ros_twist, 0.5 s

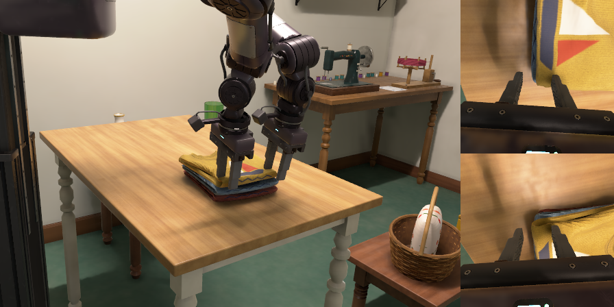R 382 -35 850, -3 17 -98, -39 90 17, 44. L 504 18 849, -11 14 -98, -37 91 17, 44. Base. Camera 250 -936 1211, 14 94 -32, 99 -13 5

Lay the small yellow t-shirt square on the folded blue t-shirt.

right_twist: {linear: {x: 0.000, y: 0.005, z: 0.065}, angular: {x: -0.15, y: -0.05, z: -0.01}}
right_gripper: {position: 0.044}
left_twist: {linear: {x: -0.004, y: 0.004, z: 0.066}, angular: {x: -0.15, y: -0.06, z: 0.02}}
left_gripper: {position: 0.044}
cmd_vel: {linear: {x: 0.000, y: 0.000}, angular: {z: 0.000}}
